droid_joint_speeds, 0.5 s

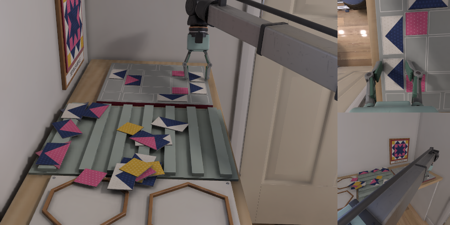R joints 23 92 250 241 8 -108 29, 880 -315 31, -21 23 -95, 77 64 -1, 58. Torso joints 546. Base. Camera 141 730 510, 57 -70 -44, -76 -65 4

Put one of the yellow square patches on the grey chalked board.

[-0.05, 0.04, -0.024, -0.024, 0.06, -0.05, 0.14, 0.39, 0.000, 0.000, 0.000, 0.000]
